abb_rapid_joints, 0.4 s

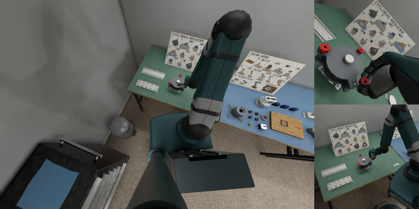R joints 17 42 136 -35 0, 461 -106 150, 0 0 -100, 96 -28 0, 18, tips 15 29 124, 21 61 125, 5 64 125. Torso joints 801. Base. Camera -4 169 927, 36 -2 -93, -7 -100 0
MoveAbsJ [16.8,42.0,136.5,-35.5,-0.4], vmax, fine, tool0;
g_MoveTo 18.3;
Set_thumb [15.1,29.1,124.0];
Set_index [21.3,61.3,124.8];
Set_middle [4.5,63.7,125.2];
Set_torso [800.9];
Set_base [0.0,0.0,0.0];

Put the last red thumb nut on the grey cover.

MoveAbsJ [15.5,43.0,136.1,-35.6,-1.2], vmax, fine, tool0;
g_MoveTo 2.9;
Set_thumb [14.6,36.6,122.0];
Set_index [21.0,58.2,123.8];
Set_middle [4.8,59.5,123.5];
